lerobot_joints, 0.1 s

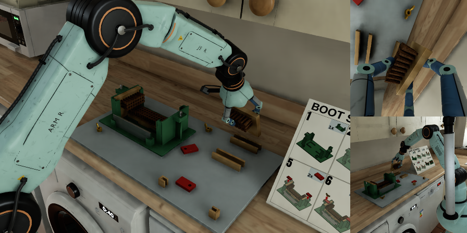R joints 12 27 85 16 31 -15, 656 -104 147, 51 2 -86, 85 -13 50, 60, tips 0 -42 148, 30 20 147, -30 19 147. Torso joints 280. Base. Camera -124 -482 658, 65 54 -53, 64 -77 2
{"j1.pos": 11.6, "j2.pos": 27.2, "j3.pos": 85.1, "j4.pos": 15.7, "j5.pos": 31.3, "j6.pos": -15.0, "grip.pos": 42, "thumb_x.pos": 0.0, "thumb_y.pos": -41.8, "thumb_z.pos": 147.9, "index_x.pos": 30.3, "index_y.pos": 19.7, "index_z.pos": 147.3, "middle_x.pos": -30.1, "middle_y.pos": 19.1, "middle_z.pos": 146.6, "t1.pos": 279.9, "forward.pos": 0.0, "left.pos": 0.0, "turn_left.pos": 0.0}

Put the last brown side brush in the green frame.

{"j1.pos": 7.8, "j2.pos": 18.0, "j3.pos": 99.2, "j4.pos": 15.0, "j5.pos": 17.1, "j6.pos": 1.0, "grip.pos": 32, "thumb_x.pos": 0.0, "thumb_y.pos": -17.4, "thumb_z.pos": 141.0, "index_x.pos": 23.3, "index_y.pos": 4.0, "index_z.pos": 143.4, "middle_x.pos": -24.1, "middle_y.pos": 4.9, "middle_z.pos": 143.1, "t1.pos": 279.9, "forward.pos": 0.0, "left.pos": 0.0, "turn_left.pos": 0.0}
